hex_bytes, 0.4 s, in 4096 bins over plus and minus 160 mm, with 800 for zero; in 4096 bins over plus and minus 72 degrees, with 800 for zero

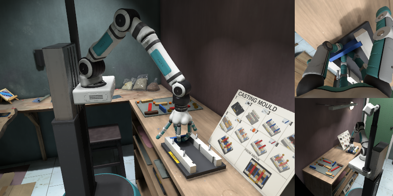R 141 534 937, -1 100 3, 33 3 -94, 20, tips 0 -19 147, 103 -33 137, 10 14 146, -11 14 147, -102 -33 138. Base. Camera 584, -1 33 94, 100 3 0

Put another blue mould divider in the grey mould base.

8017F86CE800800800DF880080080083B7EA7CE8008008008008008007ED7FE7F1800800800
